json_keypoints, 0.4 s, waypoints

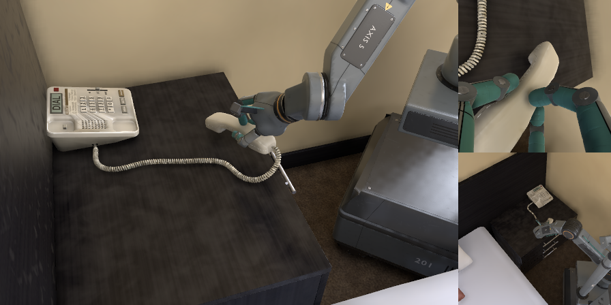R 487 430 200, 71 -23 -67, 5 -93 37, 22, tips 0 -28 146, 1 1 134, -21 16 145. Camera 163 1121 815, 34 -65 -68, -89 -46 1
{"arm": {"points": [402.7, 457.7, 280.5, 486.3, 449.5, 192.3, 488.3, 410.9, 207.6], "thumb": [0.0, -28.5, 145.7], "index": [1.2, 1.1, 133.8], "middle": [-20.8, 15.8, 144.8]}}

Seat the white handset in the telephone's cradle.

{"arm": {"points": [402.7, 457.6, 290.6, 486.7, 442.2, 205.2, 487.9, 417.7, 214.9], "thumb": [0.0, 4.5, 126.2], "index": [-3.3, -1.0, 134.5], "middle": [9.3, -15.0, 116.8]}}
